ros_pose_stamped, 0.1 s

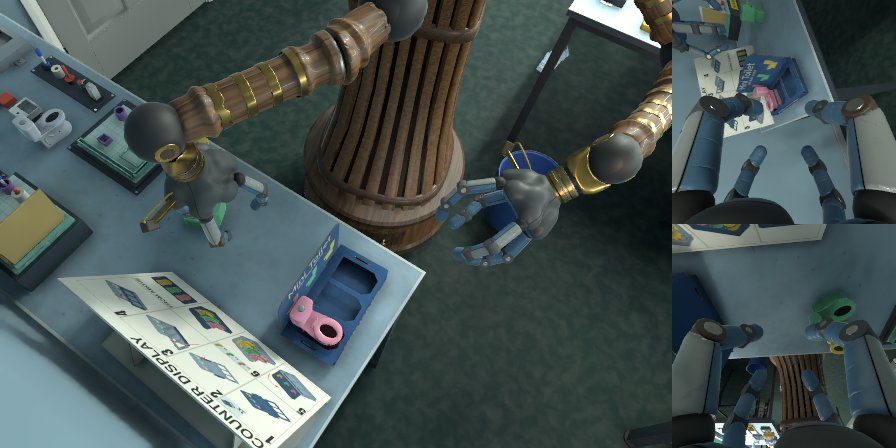R 724 -195 173, -19 11 -97, -92 -37 14, 86, tips 0 -53 179, 53 0 179, 0 53 179, -52 0 179. L 650 234 170, 45 -69 -57, -84 -11 -53, 86, tips 0 53 179, 53 0 179, 0 -53 179, -53 0 179. Camera 1127 120 1007, -46 -12 -88, -29 96 2
right_pose: {position: {x: 0.7237, y: -0.1954, z: 0.1734}, orientation: {x: 0.820, y: -0.562, z: -0.112, w: 0.008}}
right_gripper: {position: 0.0862}
right_thumb: {thumb_x: 0.0000, thumb_y: -0.0527, thumb_z: 0.1790}
right_index: {index_x: 0.0527, index_y: 0.0000, index_z: 0.1786}
right_middle: {middle_x: 0.0000, middle_y: 0.0531, middle_z: 0.1788}
right_ring: {ring_x: -0.0523, ring_y: 0.0000, ring_z: 0.1788}
left_pose: {position: {x: 0.6499, y: 0.2337, z: 0.1704}, orientation: {x: 0.586, y: -0.664, z: 0.459, w: 0.069}}
left_gripper: {position: 0.0859}
left_thumb: {thumb_x: 0.0000, thumb_y: 0.0528, thumb_z: 0.1788}
left_index: {index_x: 0.0528, index_y: 0.0004, index_z: 0.1785}
left_middle: {middle_x: -0.0001, middle_y: -0.0527, middle_z: 0.1788}
left_ring: {ring_x: -0.0526, ring_y: 0.0000, ring_z: 0.1787}

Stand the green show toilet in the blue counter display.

right_pose: {position: {x: 0.7044, y: -0.2257, z: 0.1673}, orientation: {x: 0.773, y: -0.619, z: -0.136, w: 0.006}}
right_gripper: {position: 0.0855}
right_index: {index_x: 0.0528, index_y: 0.0000, index_z: 0.1786}
right_middle: {middle_x: 0.0000, middle_y: 0.0527, middle_z: 0.1787}
right_ring: {ring_x: -0.0526, ring_y: 0.0001, ring_z: 0.1786}
left_pose: {position: {x: 0.6498, y: 0.2338, z: 0.1704}, orientation: {x: 0.586, y: -0.664, z: 0.459, w: 0.069}}
left_thumb: {thumb_x: 0.0000, thumb_y: 0.0534, thumb_z: 0.1783}
left_index: {index_x: 0.0532, index_y: 0.0004, index_z: 0.1786}
left_middle: {middle_x: -0.0001, middle_y: -0.0531, middle_z: 0.1789}
left_ring: {ring_x: -0.0530, ring_y: 0.0000, ring_z: 0.1789}
